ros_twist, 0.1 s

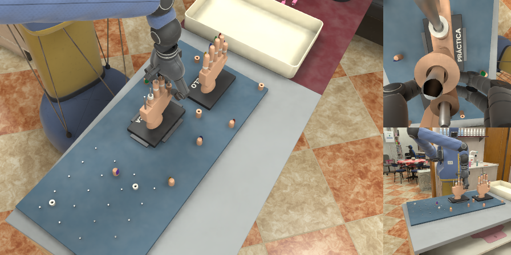R 650 30 120, -1 6 -100, -99 -12 1, 19, tips 0 -22 159, 15 19 160, -15 20 160. Camera 1225 -416 1101, -37 36 -85, 63 78 6

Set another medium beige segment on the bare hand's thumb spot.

twist: {linear: {x: 0.004, y: 0.002, z: 0.007}, angular: {x: 0.00, y: 0.00, z: 0.00}}
gripper: {position: 0.023}
thumb: {thumb_x: 0.000, thumb_y: 0.010, thumb_z: 0.000}
index: {index_x: 0.000, index_y: -0.014, index_z: 0.000}
middle: {middle_x: 0.000, middle_y: 0.000, middle_z: 0.000}
